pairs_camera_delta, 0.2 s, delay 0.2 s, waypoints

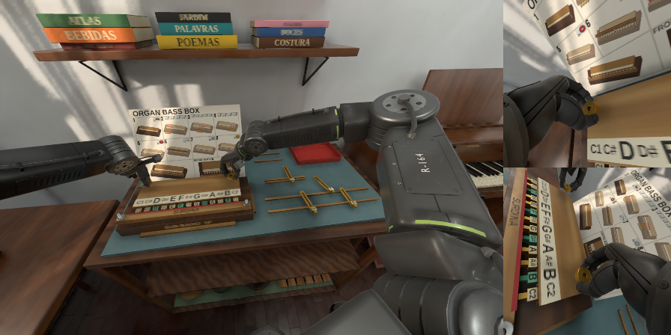R -71 28 596, 0 77 63, -83 -35 43, 22, tips 12 22 104, 21 57 105, 5 56 105, -8 36 47, -18 35 43. L -360 48 575, 0 77 64, 53 54 -65, 22, tips 13 -22 104, 19 -57 105, 4 -57 104, -8 -36 47, -18 -35 42. Base. Head -24 40. Camera 520, 0 -76 -64

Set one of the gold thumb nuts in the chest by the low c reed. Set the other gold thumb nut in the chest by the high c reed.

R: position x=-9 y=-5 z=+16 rotation rx=+0.9 ry=+8.8 rz=+7.4 grip=-14 thumb thumb_x=+2 thumb_y=+17 thumb_z=-5 index index_x=-1 index_y=-9 index_z=-3 middle middle_x=+0 middle_y=-7 middle_z=-3 ring ring_x=+0 ring_y=-1 ring_z=+0 little little_x=+0 little_y=-1 little_z=+1 | L: position x=+1 y=+9 z=+16 rotation rx=+0.4 ry=+2.5 rz=+1.8 grip=-14 thumb thumb_x=+2 thumb_y=-16 thumb_z=-5 index index_x=-1 index_y=+9 index_z=-2 middle middle_x=+1 middle_y=+8 middle_z=-2 ring ring_x=+0 ring_y=+1 ring_z=+1 little little_x=+1 little_y=+1 little_z=+1 | base forward=+0 left=+0 turn_left=+0.0 | head pan=+0.1 tilt=+0.0
